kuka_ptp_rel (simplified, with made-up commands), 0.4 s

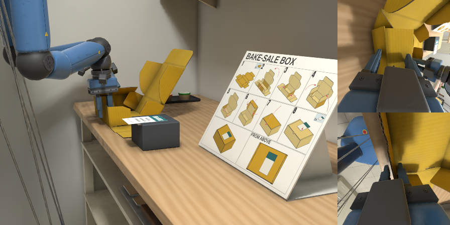R joints -42 -5 105 -2 -98 -45, 332 -1 902, 5 0 -100, 100 -6 5, 25. L joints 20 -6 103 45 -96 -26, 432 175 951, 23 -67 -71, -28 -74 61, 67. Torso joints 805. Base. Camera -78 -1403 1196, 41 89 -20, 91 -42 -1

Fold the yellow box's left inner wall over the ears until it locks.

R: PTP_REL {A1 -0.01, A2 -0.08, A3 0.02, A4 0.00, A5 0.09, A6 0.02}
R: GRIP(44.8)
L: PTP_REL {A1 -0.02, A2 -0.08, A3 0.03, A4 -0.01, A5 0.06, A6 -0.04}
L: GRIP(66.5)
